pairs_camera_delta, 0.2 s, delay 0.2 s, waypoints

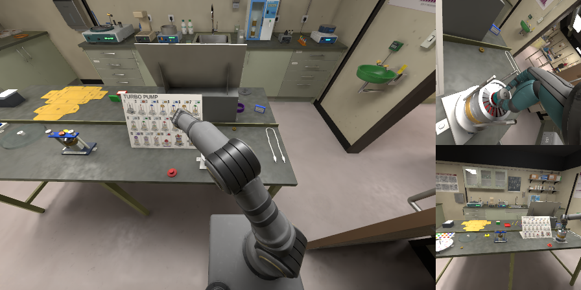R -30 -22 702, 4 63 78, 90 -36 25, 13, tips 13 21 104, 13 56 105, 5 38 53. Base. Head 0 50. Camera 688, 0 -64 -77

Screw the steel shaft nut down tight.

position x=-1 y=+0 z=-1 rotation rx=+0.0 ry=+20.4 rz=+23.4 grip=-13 thumb thumb_x=+2 thumb_y=+6 thumb_z=-1 index index_x=+0 index_y=-4 index_z=-1 middle middle_x=+0 middle_y=+0 middle_z=+0 | base forward=+0 left=+0 turn_left=+0.0 | head pan=+0.6 tilt=+0.0
